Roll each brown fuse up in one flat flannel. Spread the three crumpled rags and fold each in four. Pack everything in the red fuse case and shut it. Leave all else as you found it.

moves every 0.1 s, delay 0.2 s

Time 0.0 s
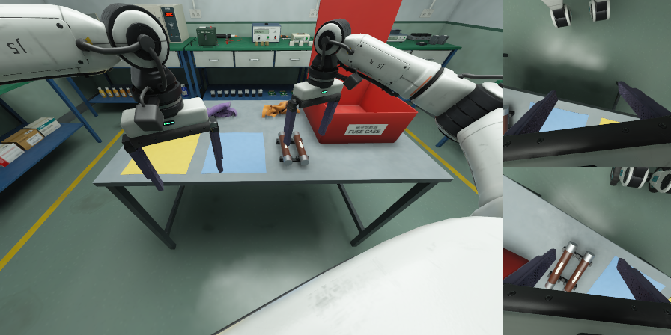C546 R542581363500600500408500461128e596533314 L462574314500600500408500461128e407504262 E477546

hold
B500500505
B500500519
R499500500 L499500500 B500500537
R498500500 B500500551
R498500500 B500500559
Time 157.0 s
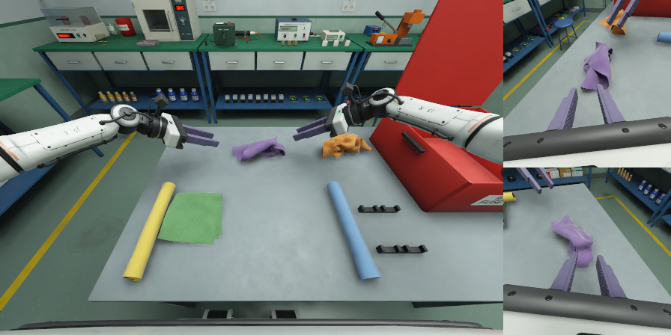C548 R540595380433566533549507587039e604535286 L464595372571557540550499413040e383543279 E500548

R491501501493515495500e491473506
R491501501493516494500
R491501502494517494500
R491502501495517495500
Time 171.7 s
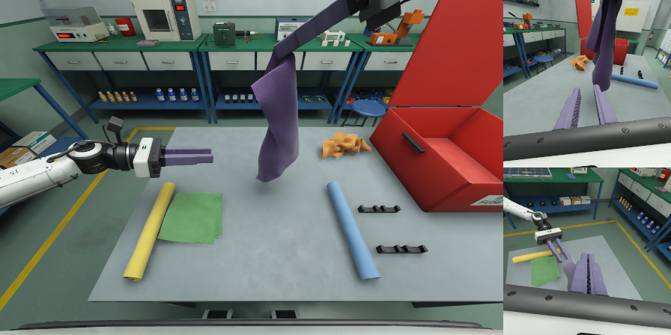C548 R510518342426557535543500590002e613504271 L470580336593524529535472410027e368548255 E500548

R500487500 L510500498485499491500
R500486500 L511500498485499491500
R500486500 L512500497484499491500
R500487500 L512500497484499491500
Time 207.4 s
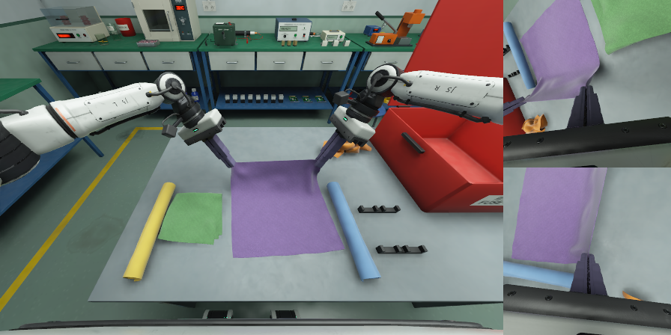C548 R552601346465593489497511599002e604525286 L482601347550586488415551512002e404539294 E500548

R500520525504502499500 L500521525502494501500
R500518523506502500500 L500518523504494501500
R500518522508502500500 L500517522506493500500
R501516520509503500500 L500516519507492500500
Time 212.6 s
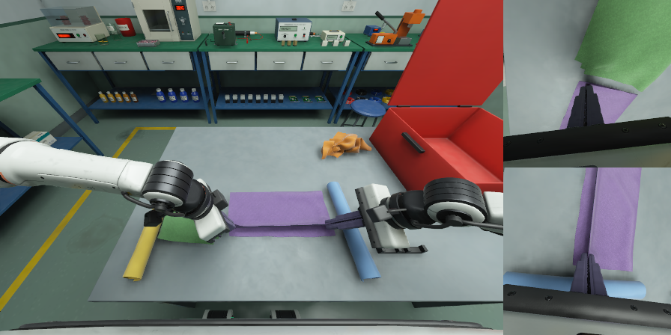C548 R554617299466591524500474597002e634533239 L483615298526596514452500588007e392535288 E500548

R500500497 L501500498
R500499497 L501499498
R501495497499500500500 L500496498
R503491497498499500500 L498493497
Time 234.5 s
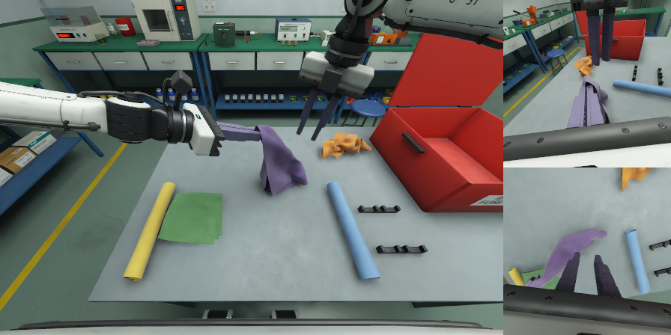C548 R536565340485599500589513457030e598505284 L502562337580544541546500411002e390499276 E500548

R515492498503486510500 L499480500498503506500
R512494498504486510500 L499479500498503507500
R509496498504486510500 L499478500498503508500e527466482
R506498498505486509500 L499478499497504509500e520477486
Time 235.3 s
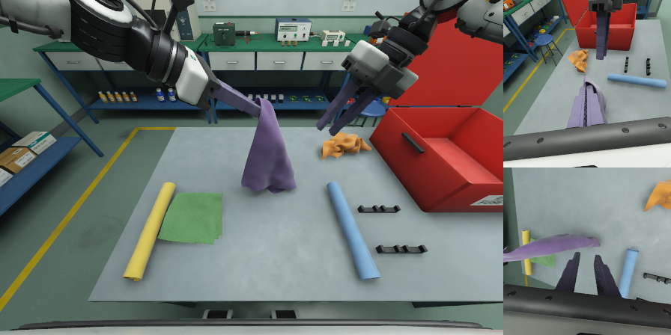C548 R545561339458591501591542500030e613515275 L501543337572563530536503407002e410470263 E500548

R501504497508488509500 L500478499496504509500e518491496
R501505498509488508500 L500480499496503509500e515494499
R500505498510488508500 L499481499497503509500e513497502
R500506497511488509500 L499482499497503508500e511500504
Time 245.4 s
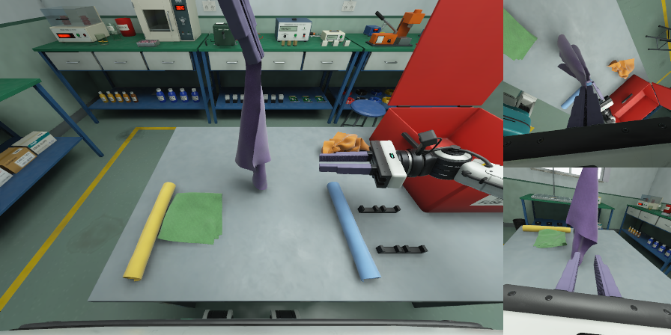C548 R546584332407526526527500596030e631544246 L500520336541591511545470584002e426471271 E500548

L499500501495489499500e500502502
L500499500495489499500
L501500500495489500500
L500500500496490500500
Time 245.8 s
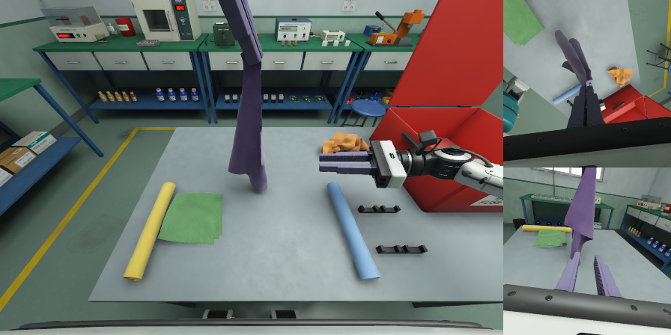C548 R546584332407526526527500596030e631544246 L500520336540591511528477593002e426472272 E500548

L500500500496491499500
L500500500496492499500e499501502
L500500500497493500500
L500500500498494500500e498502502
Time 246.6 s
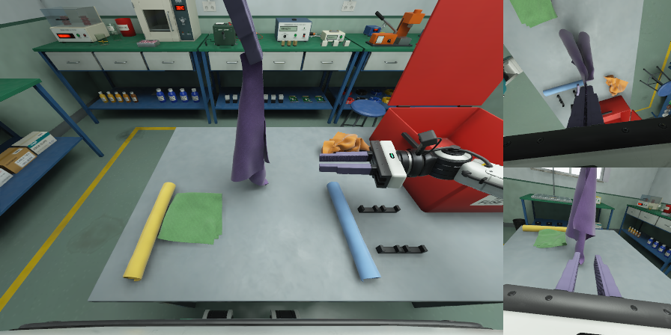C548 R546584332407526526527500596030e631544246 L500520336539591511506486599002e426472272 E500548

hold
hold
hold
hold
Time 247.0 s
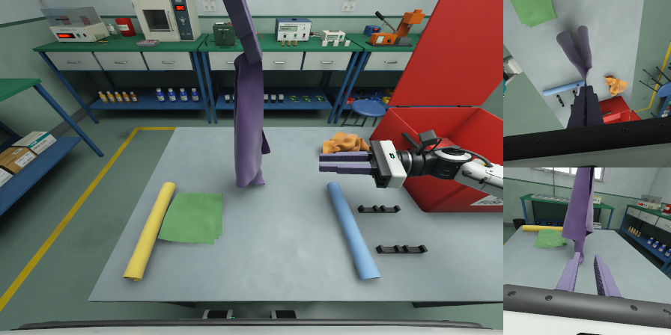C548 R546584332407526526527500596030e631544246 L500520336539591511506486599002e426472272 E500548

hold
hold
hold
hold
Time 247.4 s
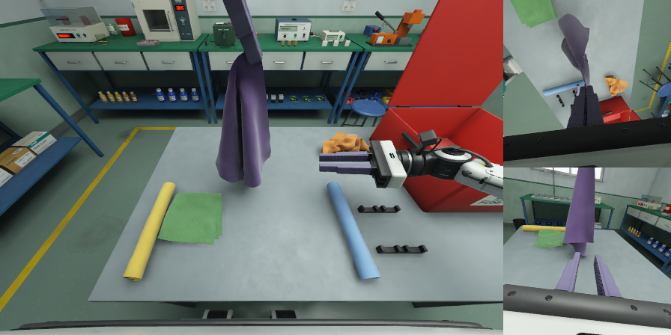C548 R546584332407526526527500596030e631544246 L500520336539591511506486599002e426472272 E500548

hold
hold
hold
hold
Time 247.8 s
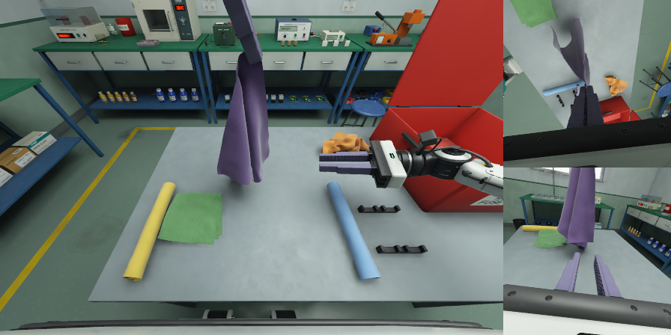C548 R546584332407526526527500596030e631544246 L500520336539591511506486599002e426472272 E500548

hold
hold
hold
hold
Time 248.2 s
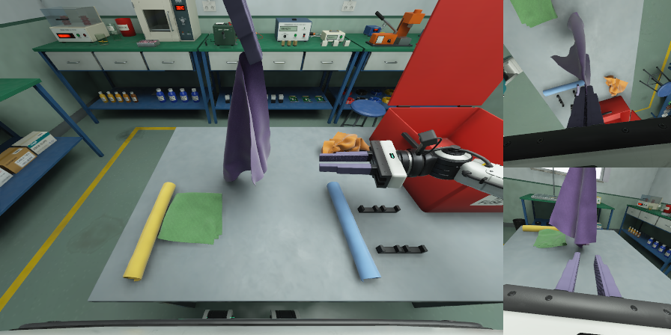C548 R546584332407526526527500596030e631544246 L500520336539591511506486599002e426472272 E500548

hold
hold
hold
hold
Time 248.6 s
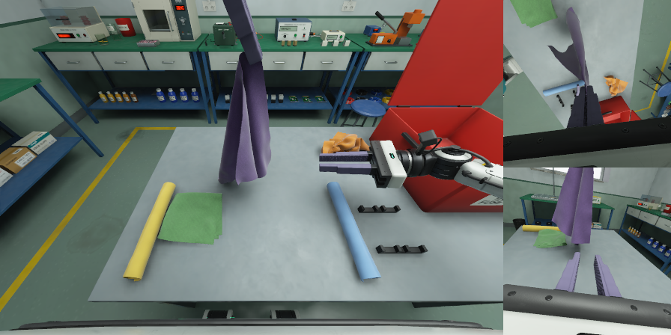C548 R546584332407526526527500596030e631544246 L500520336539591511506486599002e426472272 E500548

hold
hold
hold
hold
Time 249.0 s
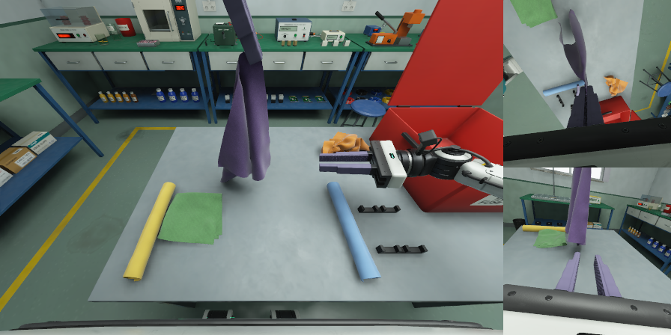C548 R546584332407526526527500596030e631544246 L500520336539591511506486599002e426472272 E500548

hold
hold
hold
hold
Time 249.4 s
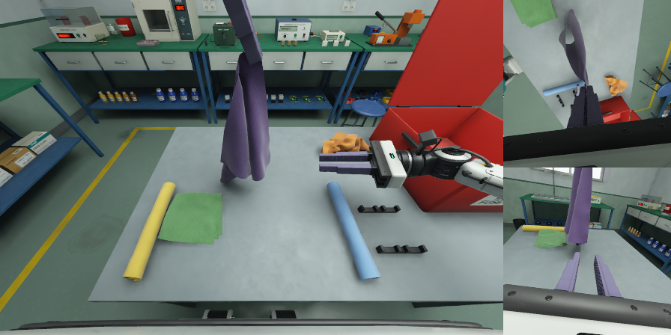C548 R546584332407526526527500596030e631544246 L500520336539591511506486599002e426472272 E500548

hold
hold
hold
hold
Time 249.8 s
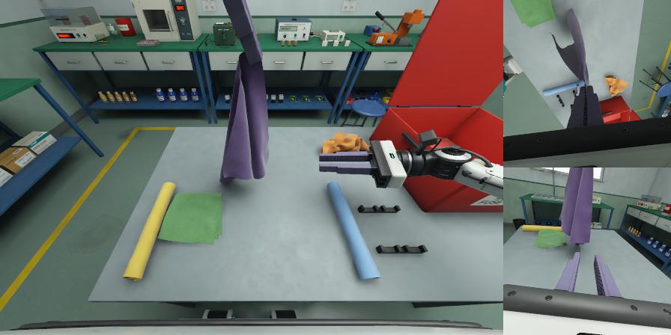C548 R546584332407526526527500596030e631544246 L500520336539591511506486599002e426472272 E500548

hold
hold
hold
hold
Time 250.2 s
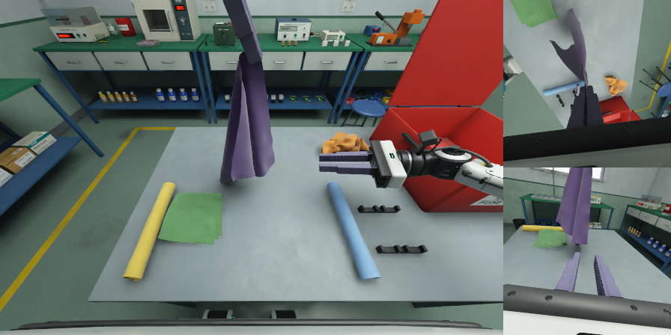C548 R546584332407526526527500596030e631544246 L500520336539591511506486599002e426472272 E500548

hold
hold
hold
hold
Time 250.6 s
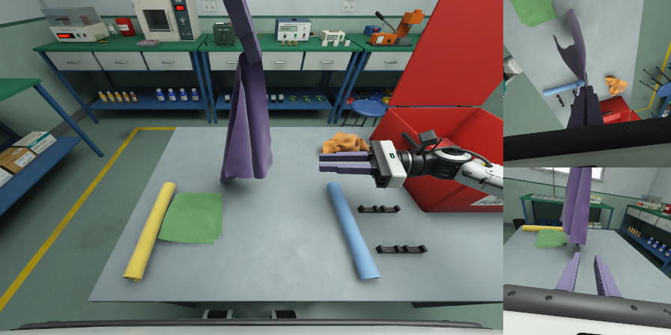C548 R546584332407526526527500596030e631544246 L500520336539591511506486599002e426472272 E500548

hold
hold
hold
hold
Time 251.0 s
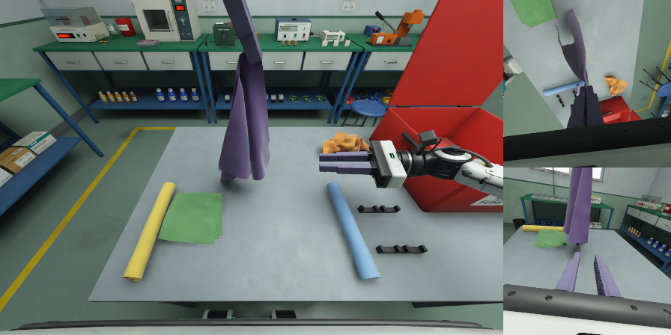C548 R546584332407526526527500596030e631544246 L500520336539591511506486599002e426472272 E500548

hold
hold
hold
hold
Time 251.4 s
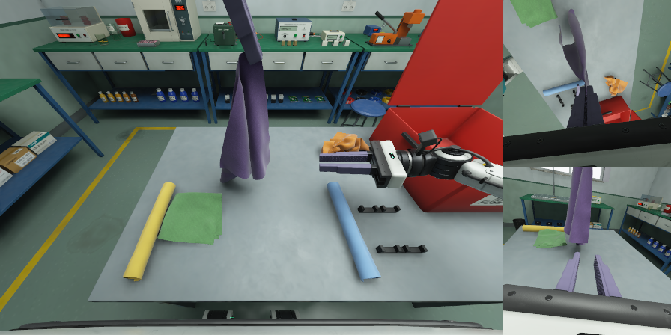C548 R546584332407526526527500596030e631544246 L500520336539591511506486599002e426472272 E500548

hold
hold
hold
hold
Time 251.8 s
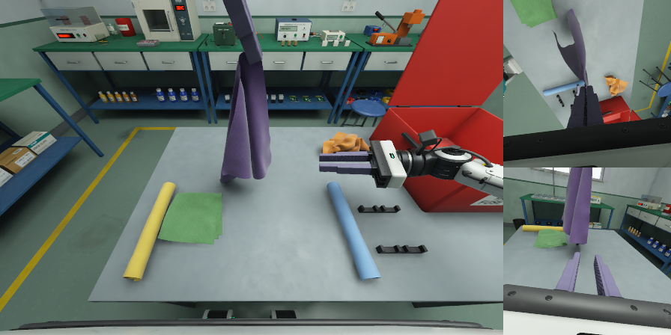C548 R546584332407526526527500596030e631544246 L500520336539591511506486599002e426472272 E500548

hold
hold
hold
hold
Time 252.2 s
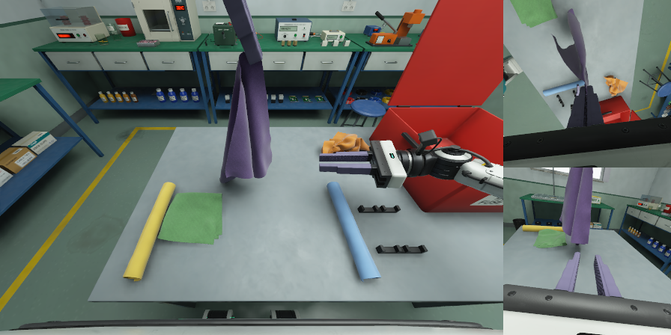C548 R546584332407526526527500596030e631544246 L500520336539591511506486599002e426472272 E500548

hold
hold
hold
hold
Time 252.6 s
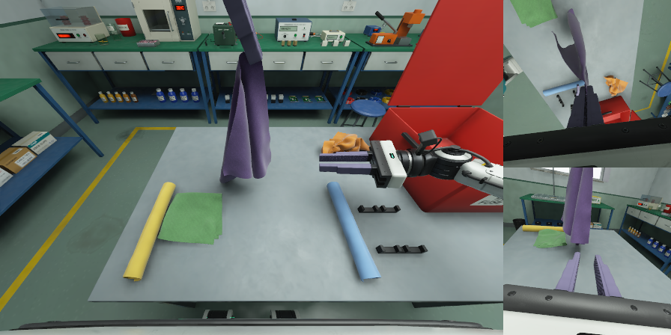C548 R546584332407526526527500596030e631544246 L500520336539591511506486599002e426472272 E500548

hold
hold
hold
hold
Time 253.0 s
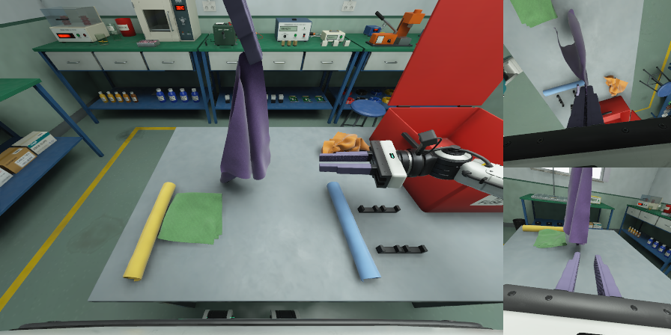C548 R546584332407526526527500596030e631544246 L500520336539591511506486599002e426472272 E500548

hold
hold
hold
hold
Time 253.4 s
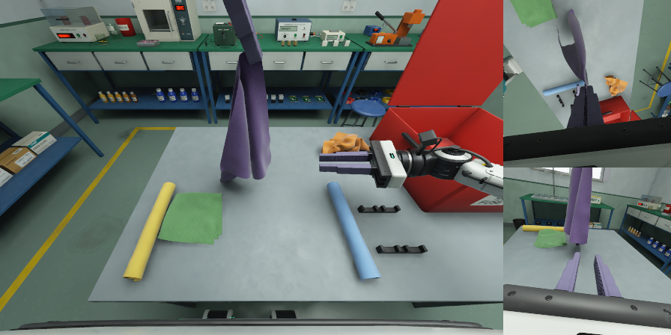C548 R546584332407526526527500596030e631544246 L500520336539591511506486599002e426472272 E500548

hold
hold
hold
hold
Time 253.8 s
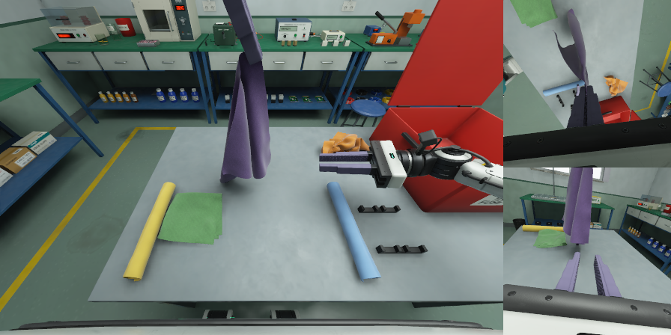C548 R546584332407526526527500596030e631544246 L500520336539591511506486599002e426472272 E500548

hold
hold
L499499500501504501500
L498497499503508502500
L498496499505510503500
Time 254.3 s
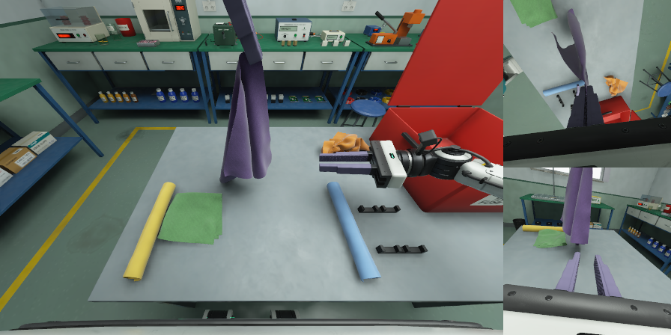C548 R546584332407526526527500596030e631544246 L500520336539592511509485598002e426472272 E500548

L497496499506511504500
L497496499506512504500
L496495499506513504500
L496495499506513505500
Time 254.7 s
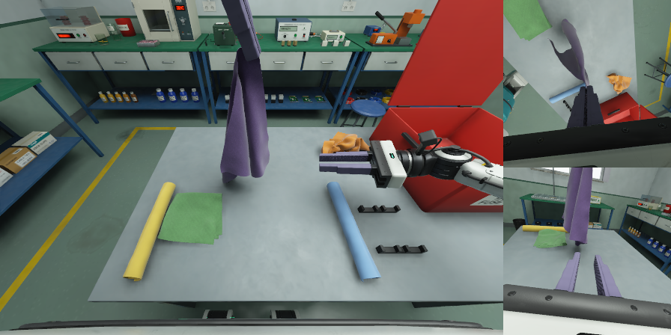C548 R546584332407526526527500596030e631544246 L499518335536593512526478594002e426472272 E500548

L496496498506514505500
L497496498506515505500
L496496499506515505500
L496497499506515506500
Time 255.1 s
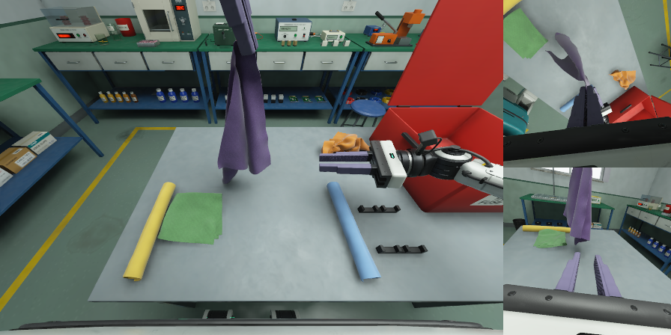C548 R546584332407526526527500596030e631544246 L497516335532594513547472584002e426472272 E500548

L497497499506515506500
L498498499505514505500
L498499499505514505500
L497500499504514505500
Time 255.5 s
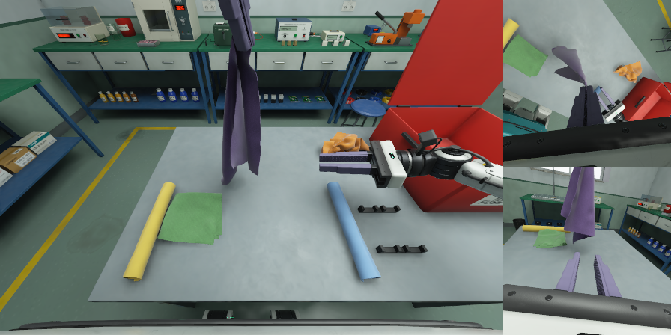C548 R546584332407526526527500596030e631544246 L495515334527595515567470568002e427472272 E500548

L497500499504514505500
L498500500505514505500
L498500499505515506500
L498500499504515506500
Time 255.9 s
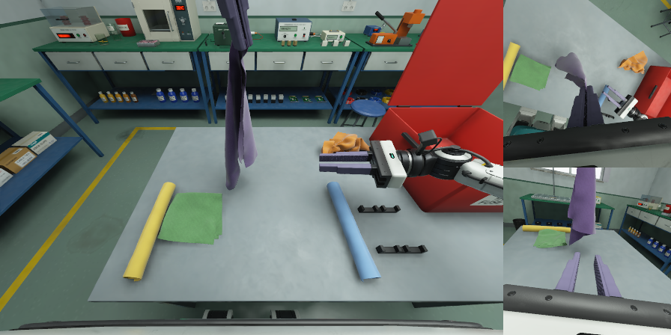C548 R546584332407526526527500596030e631544246 L494515334523596517582472550002e428472273 E500548

L498500500504515506500
L498500500504516506500
L498500499504516506500
L498500499504516506500e504498498
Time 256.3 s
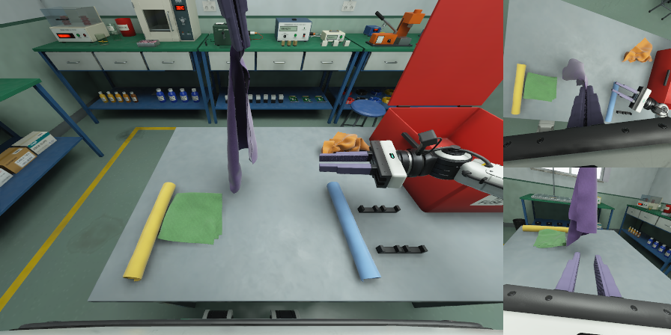C548 R546584332407526526527500596030e631544246 L493515334518597518594478527002e429472273 E500548

L498500500503516506500
L499499500503516507500
L498500499503517507500
L498500499503517507500
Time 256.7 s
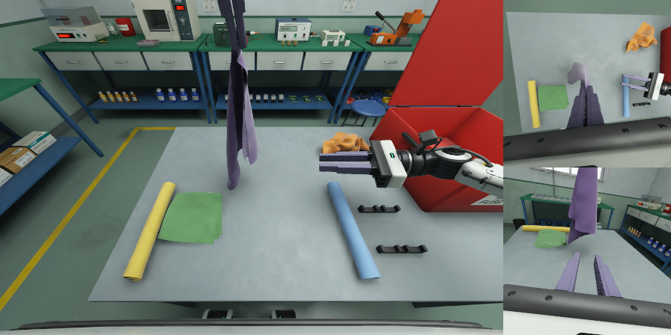C548 R546583332407526526527500596030e631544246 L493514333513597519599486502002e431472273 E500548

L498500500503517507500
L498500500503517507500
L498500500503517507500
L499500499502517507500
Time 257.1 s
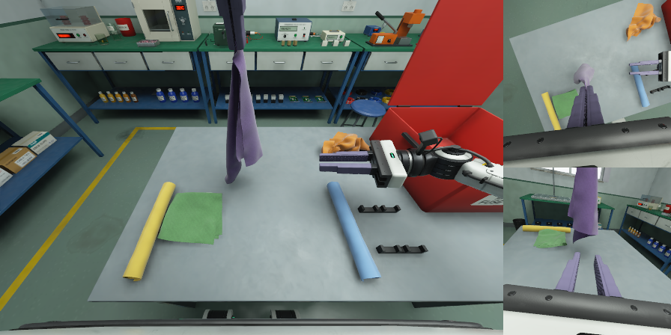C548 R546583332407526526527500596030e631544246 L492514333508597521597498476002e431472274 E500548

L499500499502517507500
L498500499502517507500
L498500499501517507500
L499500500501517508500
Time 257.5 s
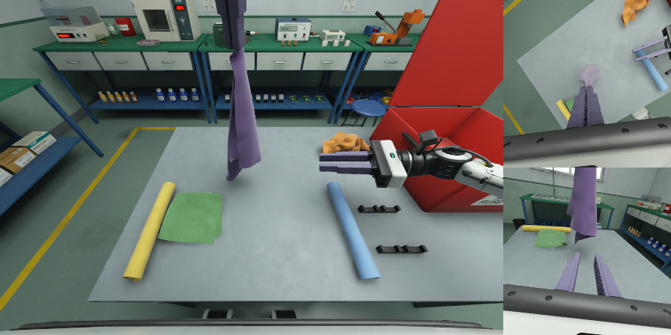C548 R546583332407526526527500596030e631544246 L491514333503597523587509451002e432473274 E500548

L499500500501516508500
L498500500501516507500
L498500500500517507500
L498500499500516507500
